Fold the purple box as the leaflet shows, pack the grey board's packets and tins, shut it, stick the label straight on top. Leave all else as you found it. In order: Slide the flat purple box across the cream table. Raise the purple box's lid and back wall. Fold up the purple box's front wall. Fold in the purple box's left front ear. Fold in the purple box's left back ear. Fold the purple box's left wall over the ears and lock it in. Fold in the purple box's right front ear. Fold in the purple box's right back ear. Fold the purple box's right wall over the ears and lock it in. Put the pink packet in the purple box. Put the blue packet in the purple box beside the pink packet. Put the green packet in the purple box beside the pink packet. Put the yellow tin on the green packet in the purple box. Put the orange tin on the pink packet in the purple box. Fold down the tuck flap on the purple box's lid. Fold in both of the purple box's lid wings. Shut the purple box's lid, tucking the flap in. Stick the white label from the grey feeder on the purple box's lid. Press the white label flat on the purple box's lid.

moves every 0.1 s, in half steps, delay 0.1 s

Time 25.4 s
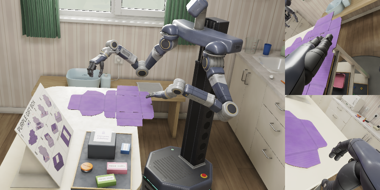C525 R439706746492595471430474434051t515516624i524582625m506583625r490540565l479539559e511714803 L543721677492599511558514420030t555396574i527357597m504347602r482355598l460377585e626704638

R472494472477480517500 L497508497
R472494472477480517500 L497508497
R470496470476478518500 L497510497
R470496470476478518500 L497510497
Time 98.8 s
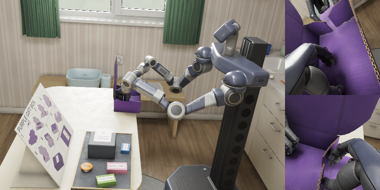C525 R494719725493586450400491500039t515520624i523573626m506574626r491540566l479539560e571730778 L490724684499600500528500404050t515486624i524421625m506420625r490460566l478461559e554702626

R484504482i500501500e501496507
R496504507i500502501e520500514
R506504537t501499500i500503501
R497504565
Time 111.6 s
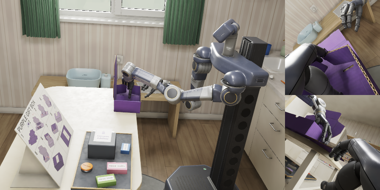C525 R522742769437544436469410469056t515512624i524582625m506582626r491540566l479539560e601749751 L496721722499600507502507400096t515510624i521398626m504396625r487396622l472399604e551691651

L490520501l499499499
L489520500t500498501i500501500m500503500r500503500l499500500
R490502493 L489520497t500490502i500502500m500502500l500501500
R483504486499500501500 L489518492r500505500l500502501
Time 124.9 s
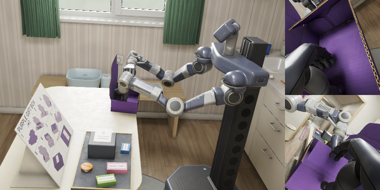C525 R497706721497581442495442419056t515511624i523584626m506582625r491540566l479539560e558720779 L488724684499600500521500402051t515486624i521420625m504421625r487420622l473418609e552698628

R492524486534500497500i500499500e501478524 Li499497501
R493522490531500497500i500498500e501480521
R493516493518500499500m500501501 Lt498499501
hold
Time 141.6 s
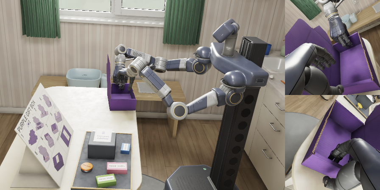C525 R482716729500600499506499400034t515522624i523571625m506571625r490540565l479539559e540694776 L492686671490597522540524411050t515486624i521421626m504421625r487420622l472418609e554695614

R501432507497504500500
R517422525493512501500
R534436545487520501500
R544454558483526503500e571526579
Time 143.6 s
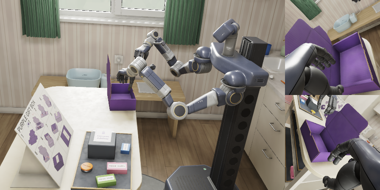C525 R511688762484594469455465418034t515522624i523571625m506571625r490540565l479539559e574707800 L492686671490597522540524411050t515486624i521421626m504421625r487420622l472418609e554695614

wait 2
Lt500502501i500497500m500499500r500501500
Lt500509501i501489501m500493501r500510498l501504501
Lt500518500i502480500m501484501r501530482l503522496
Lt500522499i502480499m502478500r502536462l507541477
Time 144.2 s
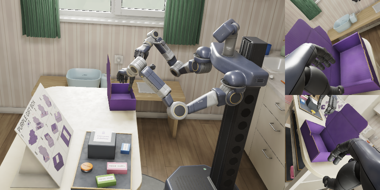C525 R511688763484594470455466418034t515522624i523571625m506571625r490540565l479539559e574707800 L492686671490597522540524411057t515489625i521416626m504418626r487423621l472419609e554695614

Lt500517498i502488499m502481499r502526451l505535459
Li501493498r501510469l503517459
Ll501503478
Lr501500498l500499491
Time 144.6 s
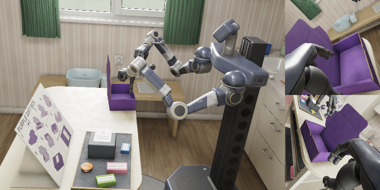C525 R511688763484594470455466418034t515522624i523571625m506571625r490540565l479539559e574707800 L492686671490597522540524411096t515512623i524396625m506395626r490460571l479462569e554695614

Lr501500498
R496496499 L493496499r500500498l500499497
R496486499e518486507 L493486499r500499497e503486492
R499476499e520474506 L496474499e503474492
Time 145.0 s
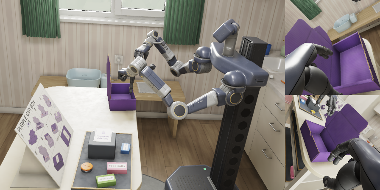C525 R511687763484594470455466418034t515522624i523571625m506571625r490540565l479539559e574707800 L492686671490597522540524411096t515512623i524394624m506394625r490461569l479461560e554695614

R499466499e520466506 L497464497e504466493
R499456499e517458508 L494458497e503460494
R496448499e513452510 L493448499e500452494
R496454499e514456508 L493452499e500456494
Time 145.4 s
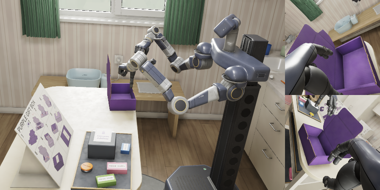C525 R511679763484594470455466418034t515522624i523571625m506571625r490540565l479539559e574698800 L492677671490597522540524411096t515512623i524394624m506394625r490460566l479461559e554687614

R496464499e518464507 L496464499e503466494
R496464499e520466506 L496466499e504468493
R497462497e520462506 L494462497e504464493
R497458497e520458508 L494456497e503460494
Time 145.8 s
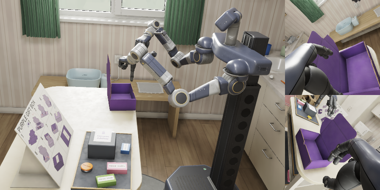C525 R511669763484594470455466418034t515522624i523571625m506571625r490540565l479539559e574689800 L492668671490597522540524411096t515512623i524394624m506394625r490460566l479461559e553677614

R496462499e521462507 L494462497e504464493
R497460500e518462507 L494460497e504462493
R496460499e518462507 L494460497e504464493
R496460499e520460508 L493458499e503462494
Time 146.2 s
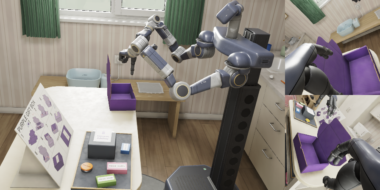C525 R511660763484594470455466418034t515522624i523571625m506571625r490540565l479539559e574680800 L492658671490597522540524411096t515512623i524394624m506394625r490460566l479461559e553667614

R497460497e521462507 L493460499e503464494
R497460497e521462507 L494460497e504464493
R496460499e521462507 L494460497e504464493
R496464499e521464507 L494464497e506466492
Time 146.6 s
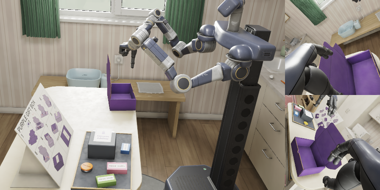C525 R511652763484594470455466418034t515522624i523571625m506571625r490540565l479539559e573670800 L492650671490597522540524411096t515512623i524394624m506394625r490460566l479461559e553658614

R496472499e525470506 L493472499e507474490
R497484497e525484506 L492484497e506486492
hold
R496500499
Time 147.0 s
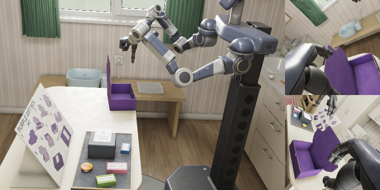C525 R511644763484594470455466418034t515522624i523571625m506571625r490540565l479539559e574663800 L492642671490597522540524411096t515512623i524394624m506394625r490460566l479461559e554651614

hold
hold
hold
B501501500
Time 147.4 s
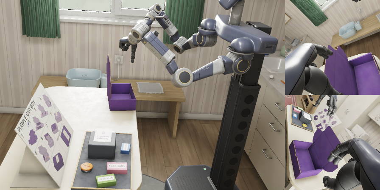C525 R511644763484594470455466418034t515522624i523571625m506571625r490540565l479539559e574663800 L492642671490597522540524411096t515512623i524394624m506394625r490460566l479461559e553651614

L494500497 B507507497
B516516492
B525526488
B532534485
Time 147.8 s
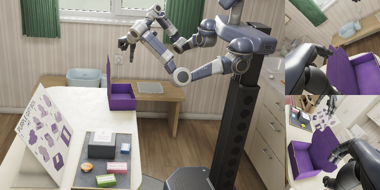C525 R509644760483594469453465419034t515522624i523571625m506571625r490540565l479539559e572663797 L489642669490597522538524411096t515512623i524394624m506394625r490460566l479461559e550651611

B538539482
B541542480
B541542480
B543539478
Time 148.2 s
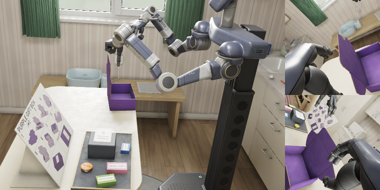C525 R498645745482594471449466421034t515522624i523571625m506572625r490540565l479539559e566663780 L473643655492597522534524409096t515512623i524394624m506394625r490460566l479461559e535651595

B538535482
L518494484 B530530489
L525494506 B520522494
B508510496
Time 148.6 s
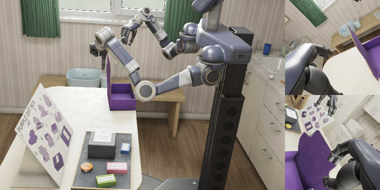C525 R487644730481594473445467423034t515522624i523571625m506572625r490540565l479539559e561664765 L457643642494597524530525408096t515512623i524394624m506394625r490460566l479461559e517653580

hold
hold
hold
hold
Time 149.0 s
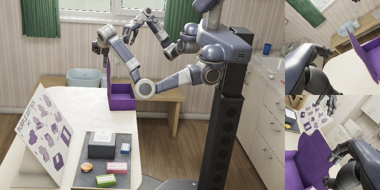C525 R490644735480594471445465424034t515522624i523571625m506572625r490540565l479539559e561665763 L460642647493597523528524407096t515512623i524394624m506394625r490460566l479461559e514653579

hold
hold
hold
hold
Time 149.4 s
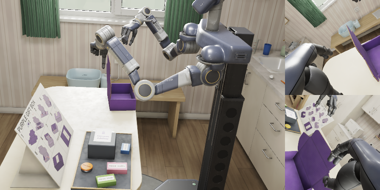C525 R488644733481594472445466424034t515522624i523571625m506572625r490540565l479539559e560664763 L458643644494597523529524407096t515512623i524394624m506394625r490460566l479461559e514653579

hold
hold
L500504492
L499508482499502501500
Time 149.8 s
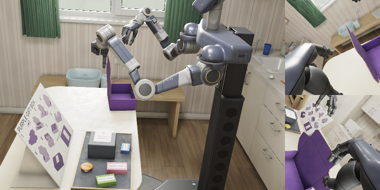C525 R489644734480594472445465424034t515522624i523571625m506572625r490540565l479539559e560664763 L459642645493597523528524407096t515512623i524394624m506394625r490460566l479461559e514653579

L497518466493504501500e501488479
L494528443489504503500e506484458
L492536418486506506500e511486446
L492546395484510504500e518486436
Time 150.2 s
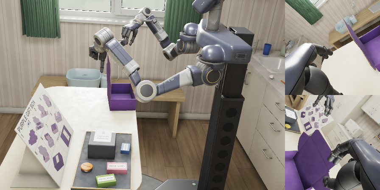C525 R489644734480594472445465424034t515522624i523571625m506572625r490540565l479539559e560664763 L457647636492598517525518405096t515512623i524394624m506394625r490460566l479461559e515652574

L494556376482510501500e523478426
L501562357480510500500e534480418
L513564343482512499500e544478414
L525564336484512496500e552474414
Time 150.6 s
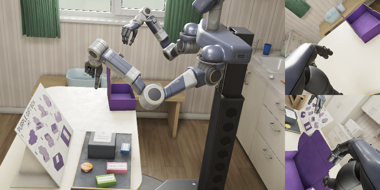C525 R489644734480594472445465424034t515522624i523571625m506572625r490540565l479539559e560664763 L456660606491600504517505402096t515512623i524394624m506394625r490460566l479461559e522650557

L540564330489510494500e562474415
L551564330493508493500e569476422
L564558337496506493500e571480432
L571552350499504493500e572478442
